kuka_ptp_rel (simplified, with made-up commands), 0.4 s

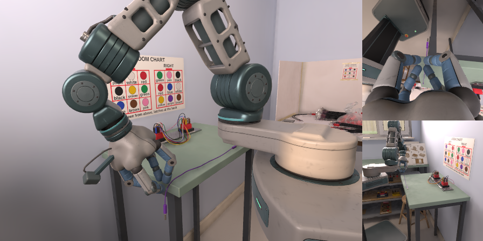R joints 30 -70 26 117 9 67 106, 391 35 878, -34 -36 -87, 33 -91 25, 15, tips 0 -18 155, 16 0 154, 0 16 154, -16 0 154. Torso joints 578. Base. Camera 239 434 1120, 22 -95 -22, -98 -22 -4

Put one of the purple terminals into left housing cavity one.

PTP_REL {A1 -3.58, A2 -1.19, A3 2.58, A4 -1.47, A5 6.48, A6 -0.69, A7 0.59}
GRIP(27.5)
